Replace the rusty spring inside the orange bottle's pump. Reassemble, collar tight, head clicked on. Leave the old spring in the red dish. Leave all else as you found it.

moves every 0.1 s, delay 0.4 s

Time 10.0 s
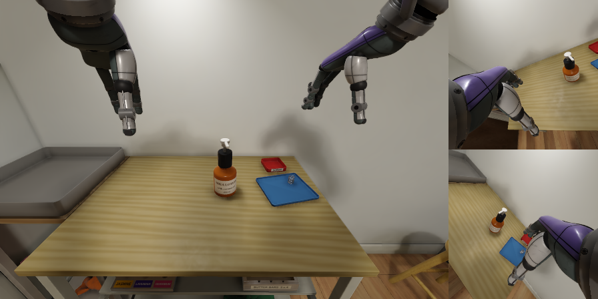C527 R553523334500600500464500593096t515488623i521606624m504606625r487607622e610500261 L462521318500600500536500407096t515512623i521394624m504394625r487393622e413498253 E479526

hold
B504501497
B514503489
B528506478
B541509468
B550511460
B557512455
B560512453
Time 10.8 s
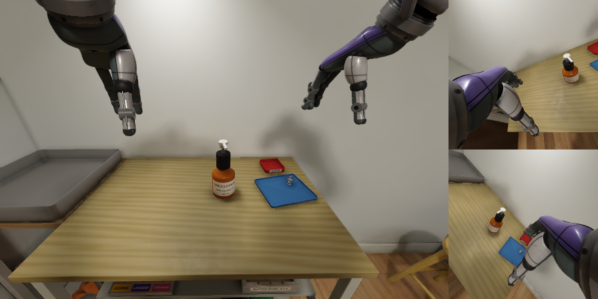C527 R553522334500600500464500593096t515488623i521606624m504606625r487607622e610500262 L462521318500600500536500407096t515512623i521394624m504394625r487393622e413498254 E479526

B559512453
B555512456
B546510463
B535507471
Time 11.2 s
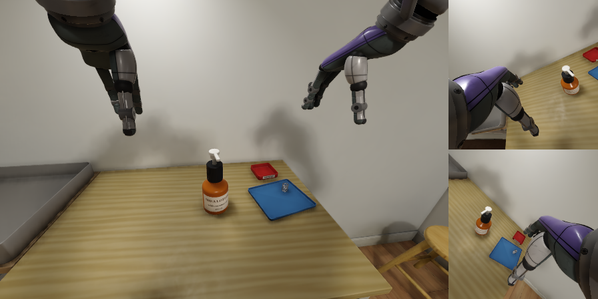C527 R553522334500600500464500593096t515488623i521606624m504606625r487607622e610500261 L462521318500600500536500407096t515512623i521394624m504394625r487393622e413498253 E479526

B522505482
hold
hold
hold
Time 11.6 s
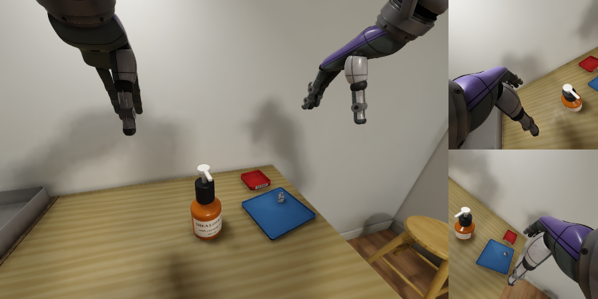C527 R553523334500600500464500593096t515488623i521606624m504606625r487607622e611500260 L462521318500600500536500407096t515512623i521394624m504394625r487393622e414498252 E479526

hold
hold
hold
hold
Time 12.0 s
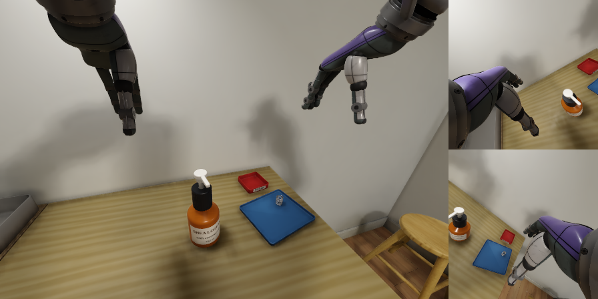C527 R553522334500600500464500593096t515488623i521606624m504606625r487607622e610500261 L462521318500600500536500407096t515512623i521394624m504394625r487393622e413498253 E479526

hold
Lt500501500i500498500
Lt500507497i500492496m500495498r500498499
Lt498514492i500483490m500489493r500491495
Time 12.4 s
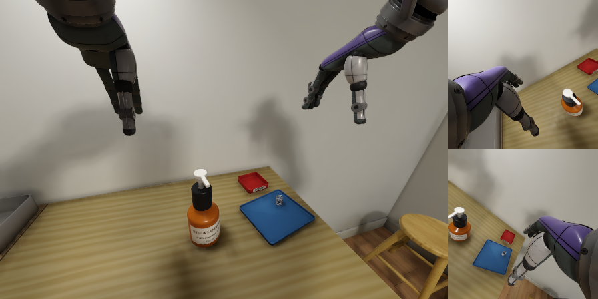C527 R553522334500600500464500593096t515488623i521606624m504606625r487607622e610500261 L462521318500600500536500407096t515512623i521394624m504394625r487393622e413498253 E479526

Lt500520488i500479485m500481487r500487492
Lt500517487m500481486r500480486
Lt501511490i500490490m500488490r500486489
Lm500494495r500491492
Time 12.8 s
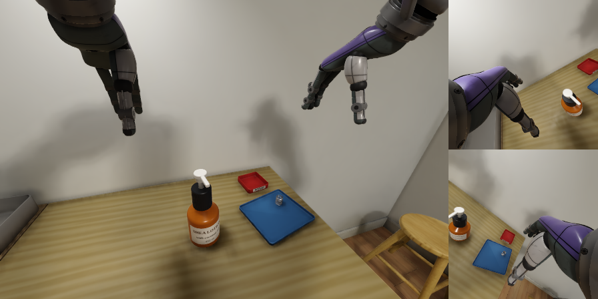C527 R553523334500600500464500593096t515488623i521606624m504606625r487607622e610500261 L462521318500600500536500407096t515518620i521389622m504389623r487390620e413498253 E479526

Lr500496496
hold
Li500500499
Ri501500500r500492501
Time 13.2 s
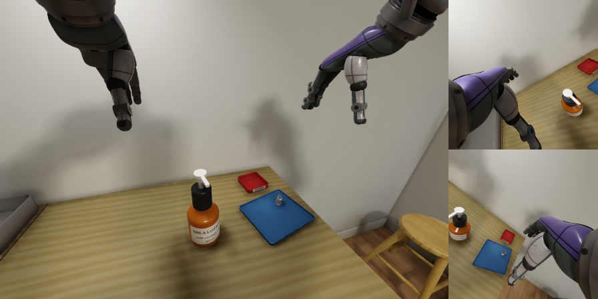C527 R553523334500600500464500593096t515488623i521606624m504606625r487607622e610500261 L462521318500600500536500407096t515536607i521371608m504371609r487371606e413498253 E479526

Ri502500500m501500500r500462496
Rm502500500r502437471
Ri502500500m502500500r502447450
Rr503473454
Rr501496473
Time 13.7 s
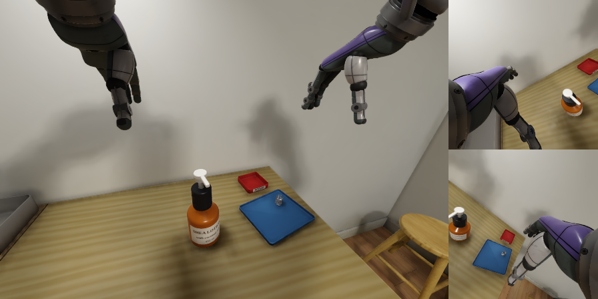C527 R553523334500600500464500593096t515488623i522605624m504606625r487601622e610500261 L462521318500600500536500407096t515536607i521370607m504370608r487369604e413498253 E479526

hold
Rr500501496
L494502498500500499500
Rr500500499 L484506493500501498500
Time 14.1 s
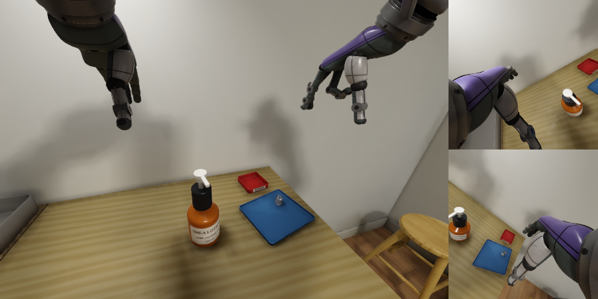C527 R553523334500600500464500593096t515488623i524605624m506606625r490539573e610500261 L462521318500600500536500407096t515536607i521370607m504370608r487369604e413498253 E479526

L470510488501502495500
L458514483501502493500
L451516480501502493500e457526463
L451517480501502493500e461527459
